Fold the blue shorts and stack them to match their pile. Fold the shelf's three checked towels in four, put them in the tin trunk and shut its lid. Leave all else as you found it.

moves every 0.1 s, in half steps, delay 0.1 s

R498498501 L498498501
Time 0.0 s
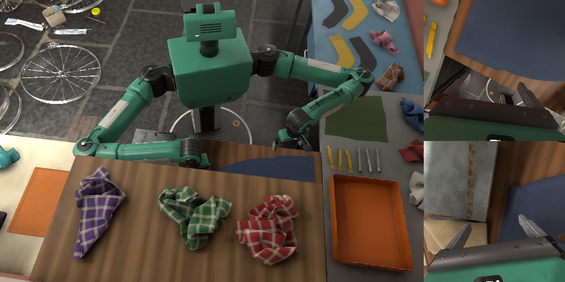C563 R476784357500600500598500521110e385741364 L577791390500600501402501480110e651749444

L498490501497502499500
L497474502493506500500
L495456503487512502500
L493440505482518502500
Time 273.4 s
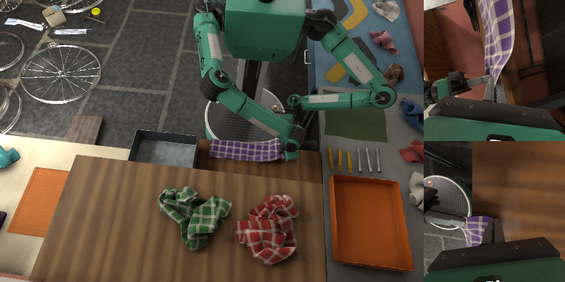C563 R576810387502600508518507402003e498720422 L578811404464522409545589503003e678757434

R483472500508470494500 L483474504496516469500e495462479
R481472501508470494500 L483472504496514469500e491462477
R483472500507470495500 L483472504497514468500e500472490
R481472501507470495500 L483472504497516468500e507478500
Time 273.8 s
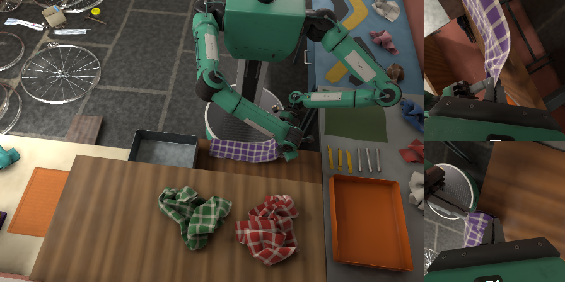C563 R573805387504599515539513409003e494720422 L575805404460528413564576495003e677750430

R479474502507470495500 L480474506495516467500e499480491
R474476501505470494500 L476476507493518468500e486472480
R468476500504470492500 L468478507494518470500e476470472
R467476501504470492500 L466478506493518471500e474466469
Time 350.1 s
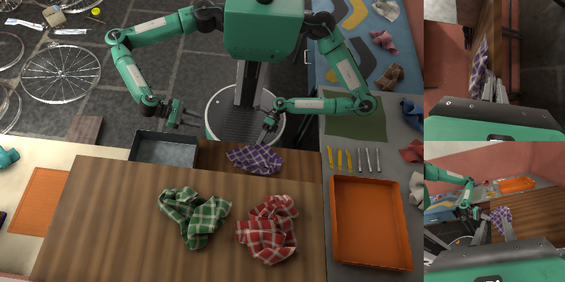C563 R484758405593534485484501401034e394738497 L551821409449538423521593531008e668779437

hold
hold
L501498502500500500495
hold
hold
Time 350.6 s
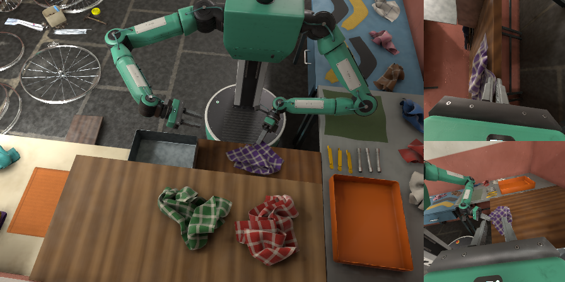C563 R484758405593534485484501401034e394737497 L550820409449537423521593531003e668778437

L504506502
hold
hold
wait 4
L504490502
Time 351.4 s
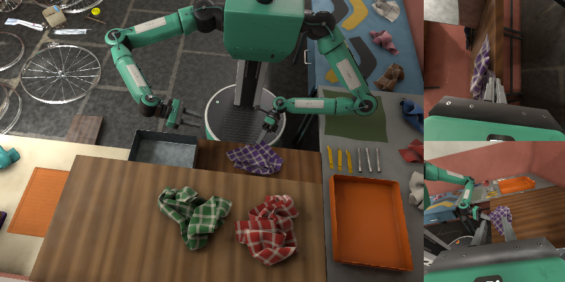C563 R484758405593534485484501401034e394737497 L550819409448536422520593530002e668778437

L503470501
L501446497505502497500
L500432493508504494500
L499426488513504491500e502438460
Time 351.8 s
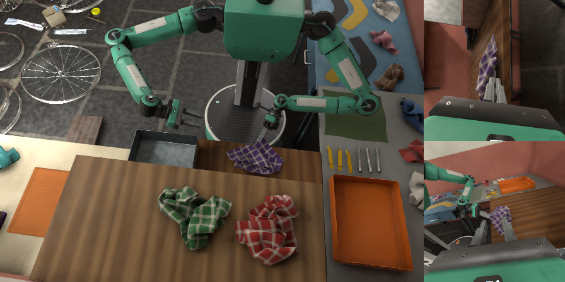C563 R484758405593534485484501401034e394737497 L551812408449540424523592533002e669775435

L499426484517506489500
L498426482518506488500
L497428485520506486500
L498428487520506486500
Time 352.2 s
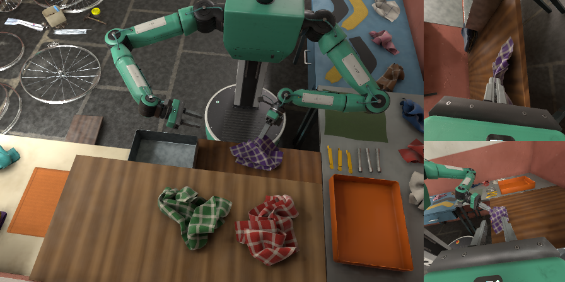C563 R484758405593534485484501401034e394737497 L550797405450553432532585543002e669761427

L498428487519506489500
L498428487523500494500e494422473
L497428488526494499500
L495426489528492502500
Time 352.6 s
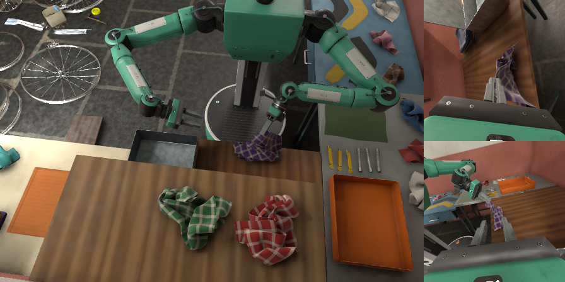C563 R484758405593534485484501401034e394737497 L549781401452566442538575555002e667745420

L494428492531490506500
L494426492531488506500
L493426490531488506500
L495426489531490506500
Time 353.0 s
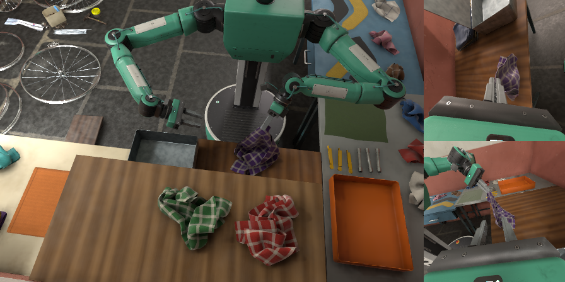C563 R484758405593534485484501401034e394738497 L548766399454576454530562572002e665733417

L494428492529490507500e489458491
L494426492528488505500
L494424492529488504500
L493424490531490506500
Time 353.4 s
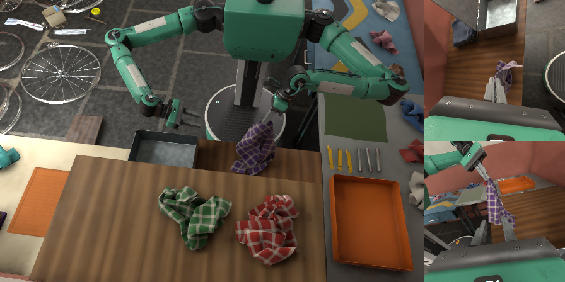C563 R484758405593534485484501401034e394737497 L546750396455583467522546586002e662724415

L493424490528490505500
L494424492523492501500
L494424495521496498500
L493424497518498495500e464452490
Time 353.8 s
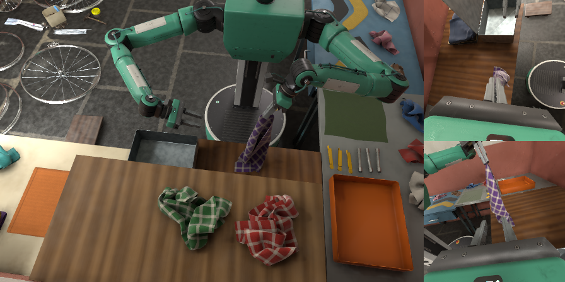C563 R484758405593534485484501401034e394737497 L544734394455587481515528595002e657717413

L493424497517500493500
L495424496514500493500
L495424496514498493500
L493424497515498494500
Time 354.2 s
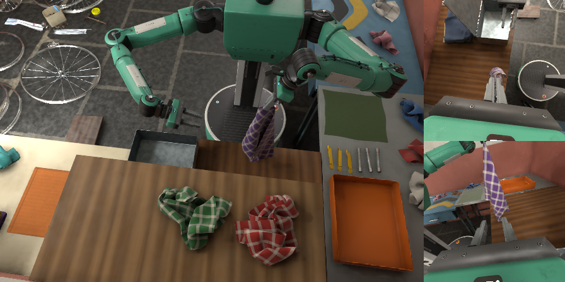C563 R484758405593534485484501401034e394738497 L543718392460591492516516598002e649706411

L493426497515500494500
L496432498513500494500
L498440497511500495500
L499454498509500496500e472470502
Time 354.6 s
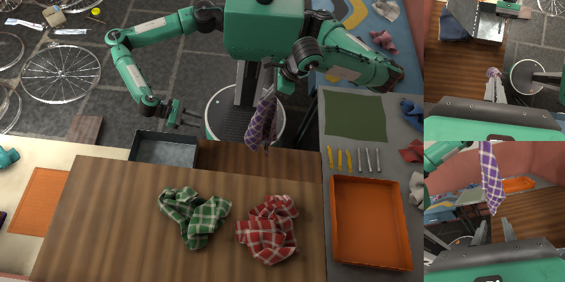C563 R484758405593534485484501401034e394738497 L541703391464593502516504599002e640698410

L500468500506500498500
L501484502503498498500
L502494503
L502498503500500500500
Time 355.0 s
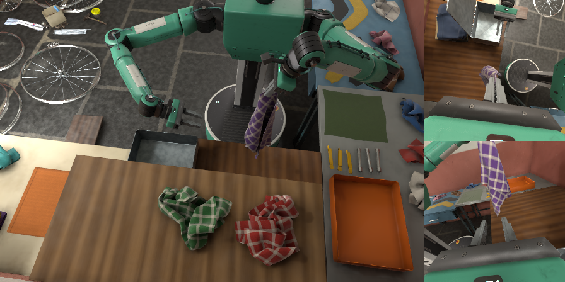C563 R484758405593534485484501401034e394737497 L540697391466594506515500599002e636693411

hold
hold
hold
hold
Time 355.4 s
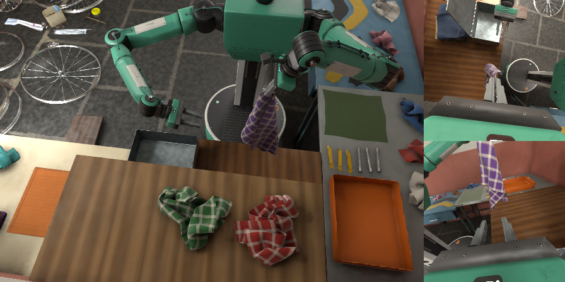C563 R484758405593534485484501401034e394737497 L540697391466594505515500599002e636693411

hold
hold
hold
hold
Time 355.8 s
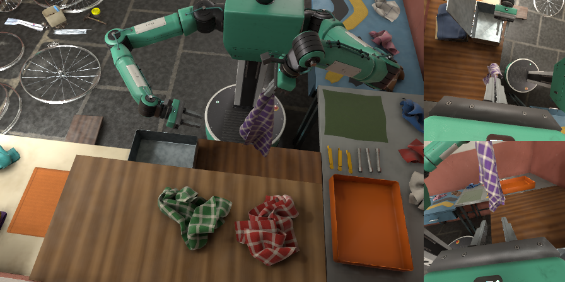C563 R484758405593534485484501401034e394737497 L540697391466594505515500599002e636693411

hold
hold
hold
hold
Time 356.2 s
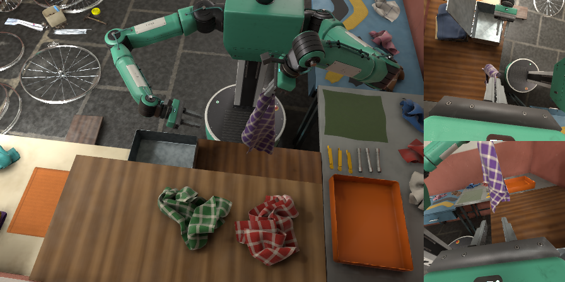C563 R484758405593534485484501401034e394737497 L540697391466594505515500599002e636693411

hold
hold
hold
hold
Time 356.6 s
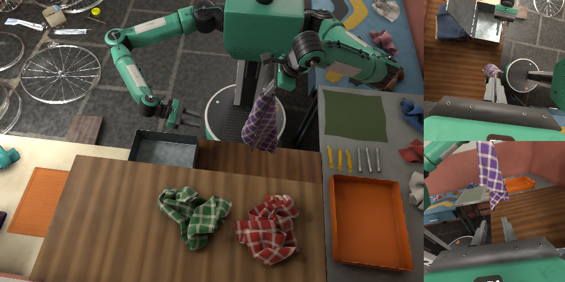C563 R484758405593534485484501401034e394737497 L540697391466594505515500599002e636693411

hold
hold
hold
hold
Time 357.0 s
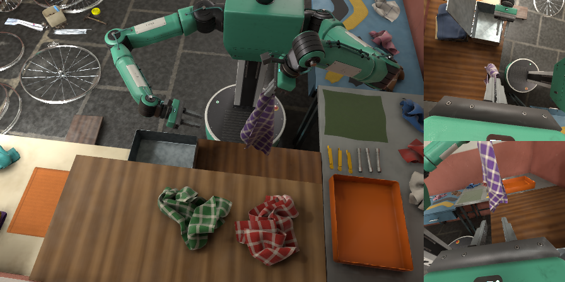C563 R484758405593534485484501401034e394737497 L540697391466594505515500599002e636693411

hold
hold
hold
hold
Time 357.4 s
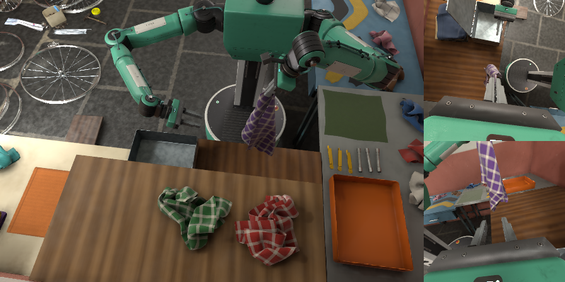C563 R484758405593534485484501401034e394737497 L540697391466594505515500599002e636693411

hold
hold
hold
hold
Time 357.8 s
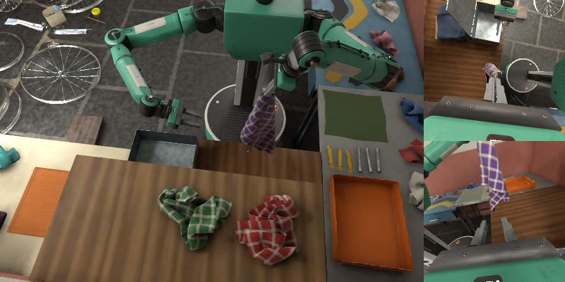C563 R484758405593534485484501401034e394737497 L540697391466594505515500599002e636693411

hold
hold
hold
hold
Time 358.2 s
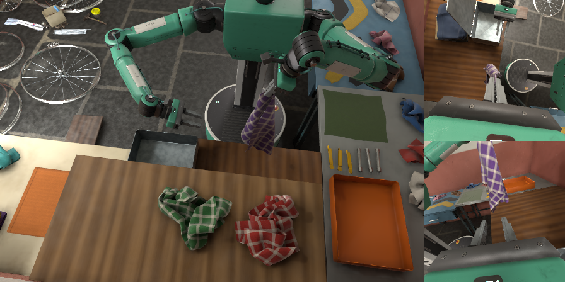C563 R484758405593534485484501401034e394737497 L540697391466594505515500599002e636693411

hold
hold
hold
hold
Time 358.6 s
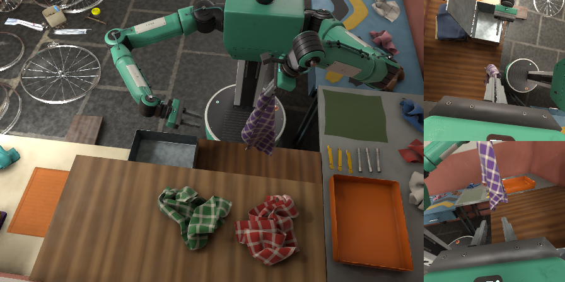C563 R484758405593534485484501401034e394737497 L540697391466594505515500599002e636693411

hold
hold
hold
hold
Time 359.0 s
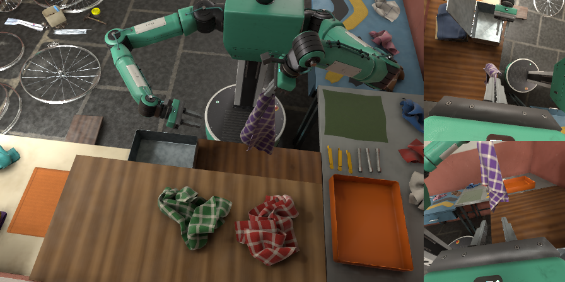C563 R484758405593534485484501401034e394737497 L540697391466594505515500599002e636693411

hold
hold
hold
hold
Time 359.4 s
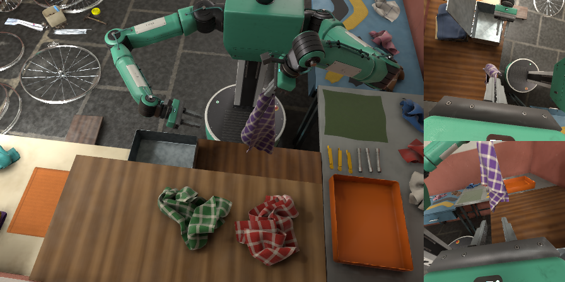C563 R484758405593534485484501401034e394737497 L540697391466594505515500599002e636693411

hold
hold
hold
hold
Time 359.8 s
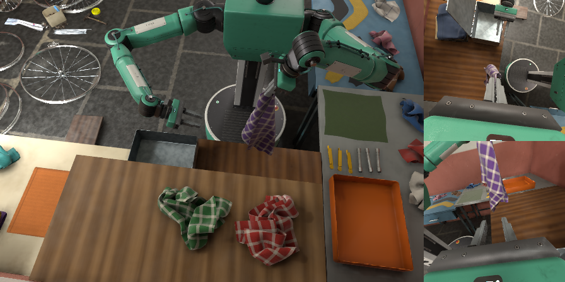C563 R484758405593534485484501401034e394737497 L540697391466594505515500599002e636693411

hold
hold
hold
hold
hold
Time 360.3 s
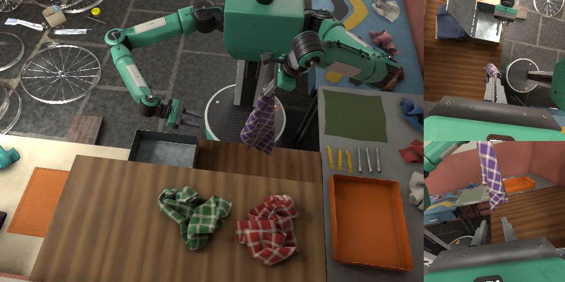C563 R484758405593534485484501401034e394737497 L540697391466594505515500599002e636693411

hold
hold
hold
hold
hold
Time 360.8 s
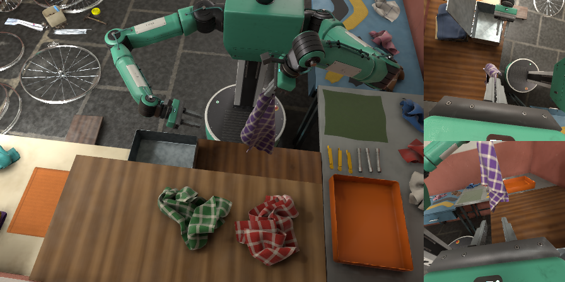C563 R484758405593534485484501401034e394737497 L540697391466594505515500599002e636693411

hold
hold
hold
hold
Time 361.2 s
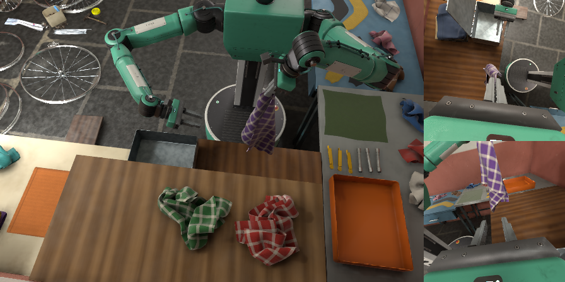C563 R484758405593534485484501401034e394737497 L540697391466594505515500599002e636693411

hold
hold
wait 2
R506496501 L503498501500494500500
R510494500500502500500 L502498499500486500500
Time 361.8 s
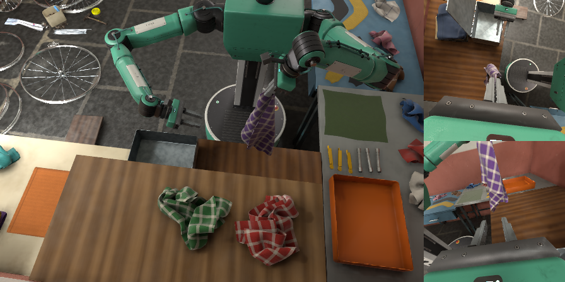C563 R484758405593534485484501401034e394737497 L540697391466594505515500599002e636693411

R513492498499504498500 L499498498502478499500
R515490497499504498500 L499498498503474498500
R516490499499504498500 L497500499503472498500
R518490498499506498500 L499500498501470497500
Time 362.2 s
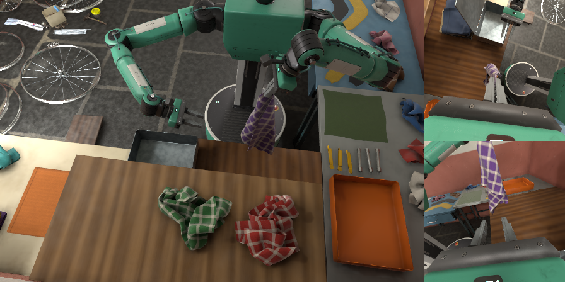C563 R486757404593533483482500402034e394737496 L540697390467594502501499600002e636691411

R518490498 L500498500501470497500
R516490499501504497500 L500496500502472499500
R516490499501506497500 L499498498503472498500e497484507
R517492496499506498500 L499500498503470498500
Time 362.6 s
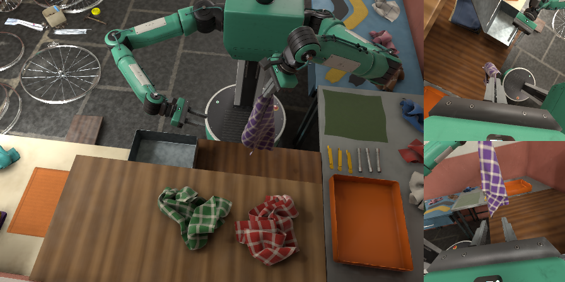C563 R489755403593532480479500402034e394737496 L539697390469595495479498598002e635689412

R517490496499504498500 L500498500501470497500
R516490499499504498500 L502498499501470497500
R516490499499506498500 L501498497502470499500
R516490499499506498500 L499498498502470499500
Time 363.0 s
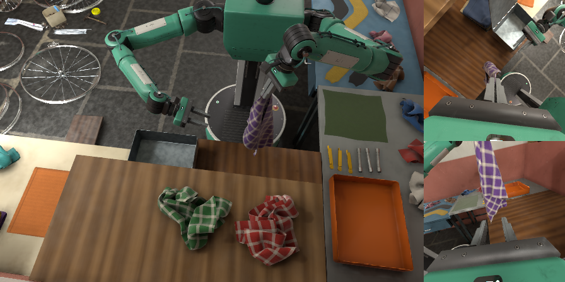C563 R492753402592530477476500403034e395738495 L538697389472596490458497591002e635685414

R518490498499504498500 L500498500502472496500
R518490498499504498500 L500498500502472496500
R517490496499506498500 L499498498502470499500
R517490496499504498500 L500498500502470499500
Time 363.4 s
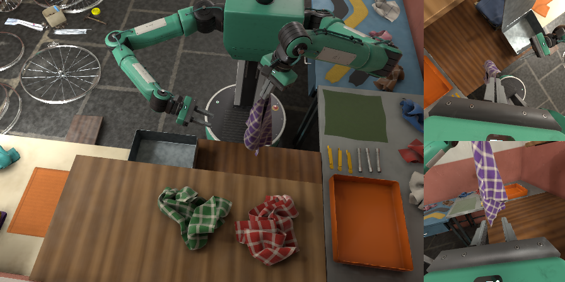C563 R496752401592529473472500404034e395737494 L538697388477596486439497579002e633682415

R518490498499504498500 L500498500501472497500
R516490499501504497500 L500498500501472497500e487482506
R516490499501506497500 L500498500503470498500
R516490499499506498500 L501496502503470498500
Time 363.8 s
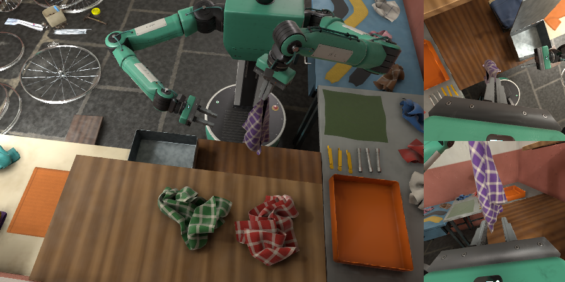C563 R499750400591527470469500405034e395737492 L537697387482597482423498564002e631679416

R518490498499504498500 L500500500502470499500
R517492496499504498500 L500498500501472497500
R517492496499506498500 L502498499501472497500
R516490499499506498500e502490492 L500498500502472499500
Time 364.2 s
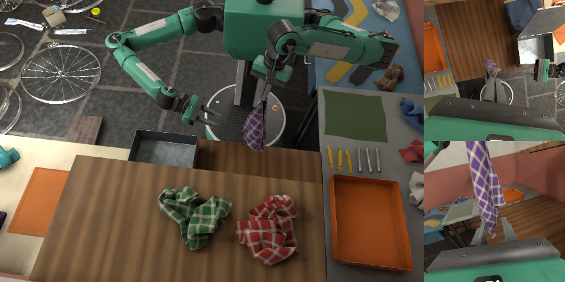C563 R502748399591526466465500406034e396737491 L536697387488597480411498546002e628676417

R514490500499504498500 L501498502502474499500
R513492498 L501498502502476499500
R512494499500502500500 L501498502502482499500
R509494499 L501498502502488499500
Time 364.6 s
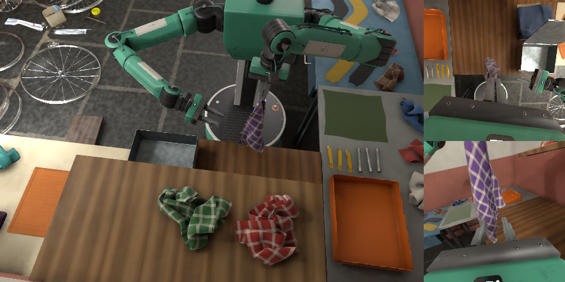C563 R504747398590525463462500407034e396735490 L536697387493598480404499527002e625674418

R506496501500502500500
hold
L504498502
hold
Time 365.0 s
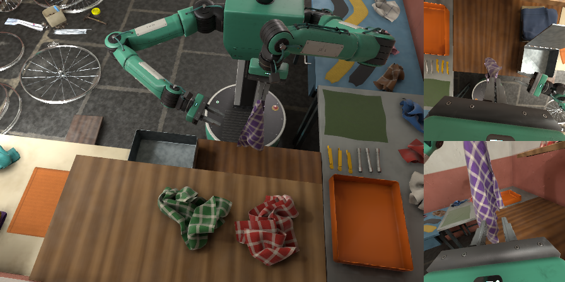C563 R505747398589524462461500408034e396735489 L536697386495598480403500522002e624674418

hold
hold
hold
hold
